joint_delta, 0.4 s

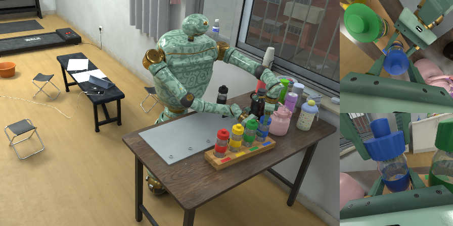R joints 63 -19 -83 49 -18 -54 -75, 628 221 842, 90 37 -21, 38 -92 0, 60. L joints 90 28 -66 67 119 -128 -53, 624 220 921, -1 0 -100, -71 70 0, 59. Torso joints 247. Base. Camera 1643 -927 1840, -74 40 -54, 44 90 6

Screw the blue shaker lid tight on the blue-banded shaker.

R498499501499498495503490 L499501499502498502508490 B500500500
